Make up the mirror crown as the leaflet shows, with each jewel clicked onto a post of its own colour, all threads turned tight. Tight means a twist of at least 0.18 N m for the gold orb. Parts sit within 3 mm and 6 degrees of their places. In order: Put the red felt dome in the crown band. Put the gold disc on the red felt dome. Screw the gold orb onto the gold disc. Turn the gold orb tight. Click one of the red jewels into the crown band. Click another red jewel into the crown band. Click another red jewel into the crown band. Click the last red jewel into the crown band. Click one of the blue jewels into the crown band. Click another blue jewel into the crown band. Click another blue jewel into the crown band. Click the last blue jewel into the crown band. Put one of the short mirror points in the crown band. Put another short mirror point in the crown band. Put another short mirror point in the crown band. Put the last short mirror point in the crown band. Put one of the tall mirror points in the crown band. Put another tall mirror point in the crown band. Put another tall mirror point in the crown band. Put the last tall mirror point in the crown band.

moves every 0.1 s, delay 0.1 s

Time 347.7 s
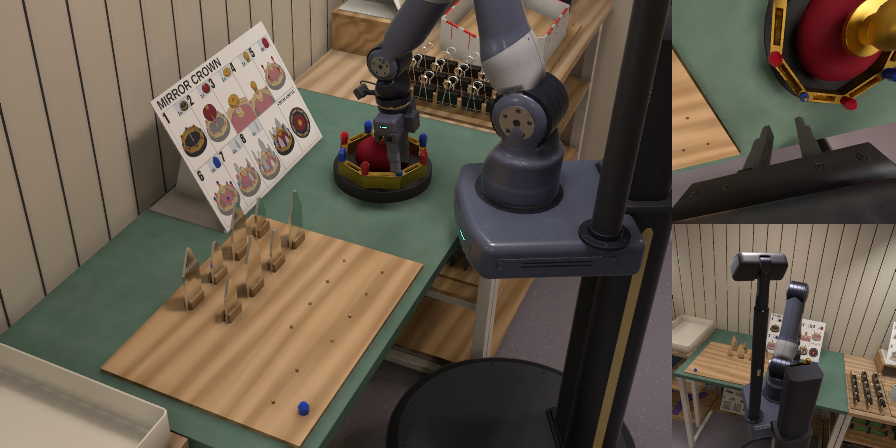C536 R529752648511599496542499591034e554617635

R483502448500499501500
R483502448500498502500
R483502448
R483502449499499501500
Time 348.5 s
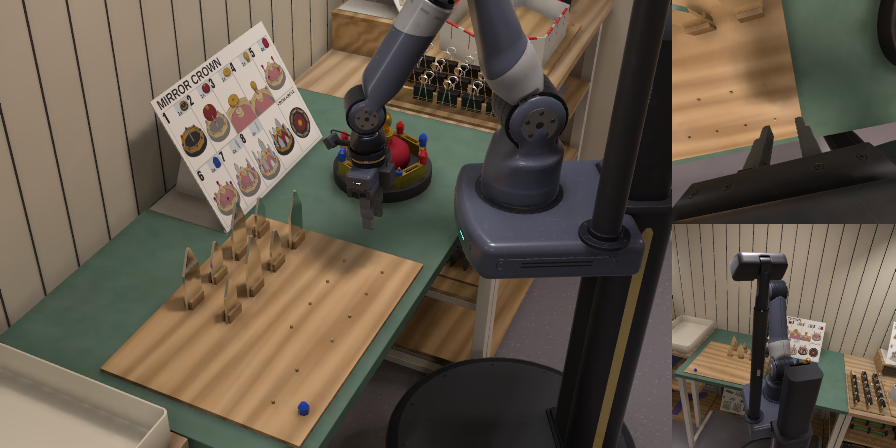C536 R514753602507600498538500593034e546618612

R483502449499498502500
R483502448499499502500
R483502448500499501500
R483502448500498501500
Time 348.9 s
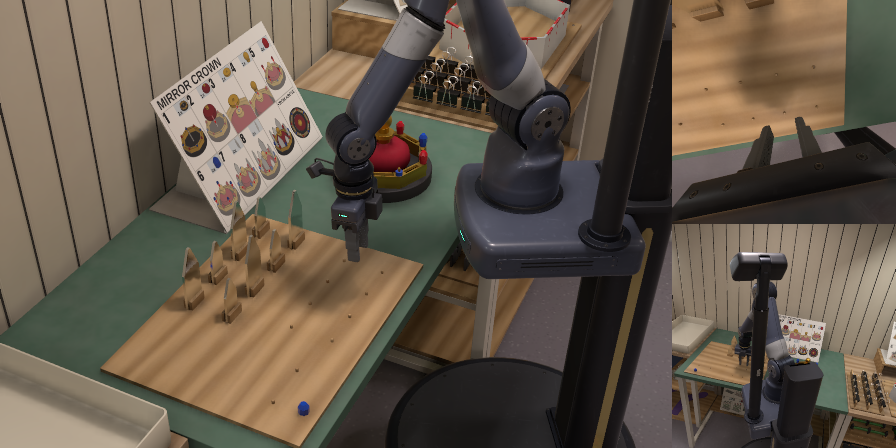C536 R506754580505600498535500594034e542621599

R483502448500498502500
R483501448
R484501449500498501500
R484502449500498501500
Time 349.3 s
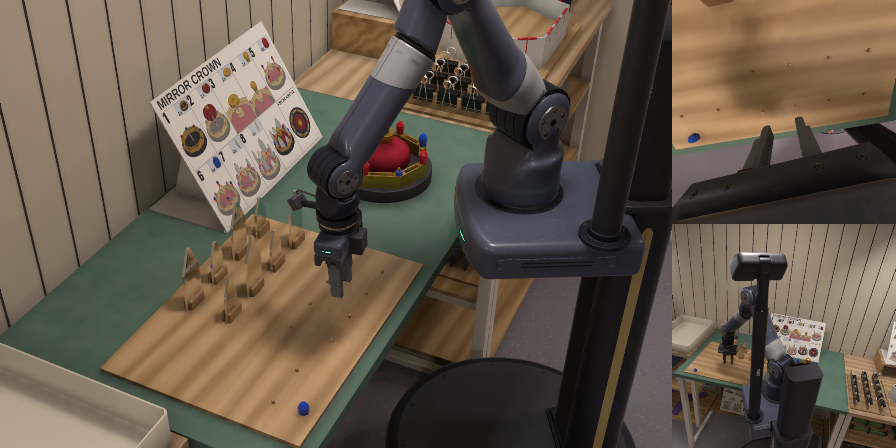C536 R499755556503600500533499594034e539627587

R484502448499498502500
R484501449
R485501450500499501500
R485502450500498502500
